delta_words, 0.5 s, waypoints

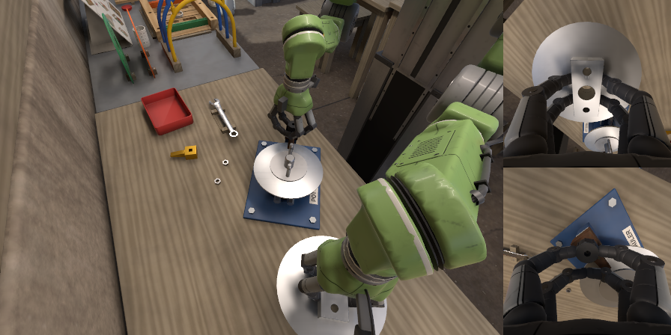R 101 502 497, 0 100 0, 71 0 -71, 23, tips 18 -19 131, 18 21 130, -18 5 130, -18 -7 130. L 130 441 89, 0 100 1, -99 0 17, 35, tips 19 25 146, 18 -26 146, -18 -26 146, -18 25 146. Base. Camera 1416, 0 80 60, 100 0 0

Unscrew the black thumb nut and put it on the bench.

R right 20 up 1 near 4 ccw 67 close 15t500509495i500487494m500488492r500512492 L right 1 up 3 close 15t500463481i500552466m500553465r500449467 B500500500
